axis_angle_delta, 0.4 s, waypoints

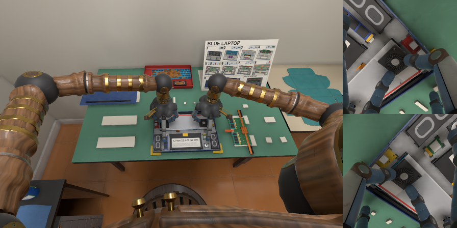R 508 -273 38, -5 3 -100, 14 99 2, 34, tips 0 -23 176, 116 0 177, 0 30 179, -116 0 177. L 541 -50 42, -5 3 -100, 14 99 2, 34, tips 0 24 176, 119 0 176, 0 -29 179, -115 0 177. Base. Head -10 58. Camera 105 -14 816, 52 -9 -85, -17 -98 0

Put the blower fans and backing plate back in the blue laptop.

right position: 0.0 -0.6 -0.1; rotation: -0.99 -0.16 0.01 0.3; gripper: 1.9; thumb: 0.0 1.4 -0.8; index: 0.0 0.0 0.0; middle: 0.0 -2.7 -1.5; ring: 0.0 0.0 -0.1
left position: 0.0 -0.3 -0.1; rotation: 0.81 -0.54 0.20 0.2; gripper: 1.9; thumb: 0.0 -1.4 -0.8; index: 0.0 0.0 0.0; middle: 0.0 2.7 -1.5; ring: 0.0 0.0 0.0
base: 0.0 0.0 0.0
